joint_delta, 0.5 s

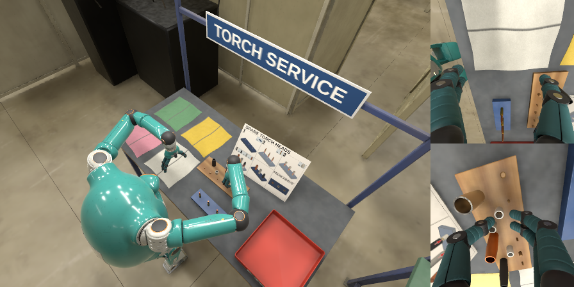R joints 80 55 -69 90 87 -86 -119, 506 -207 915, 0 0 -100, -99 17 0, 25, tips 0 -21 145, 12 20 146, -12 21 147. L joints 82 50 -58 123 -88 99 84, 341 94 988, -1 -1 -100, 100 -10 -1, 126, tips 0 75 145, 12 -74 147, -12 -74 147. Torso joints 483. Base. Camera 6 -566 2166, 41 41 -82, 70 -71 0

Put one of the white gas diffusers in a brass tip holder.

R479489492493481522499501t500499500i500500500m500500500 B500500500
